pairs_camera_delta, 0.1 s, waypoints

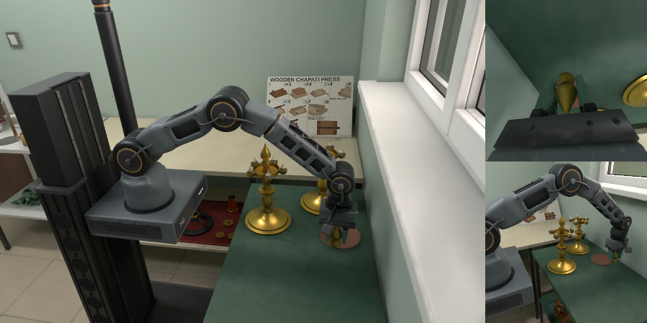R 265 209 976, 7 88 46, -94 -9 31, 33. Base. Camera 757, -6 -88 -47

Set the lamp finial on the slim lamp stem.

position x=-2 y=-46 z=+14 rotation rx=-0.5 ry=-6.0 rz=-2.6 grip=-33 | base forward=+0 left=+0 turn_left=+0.0
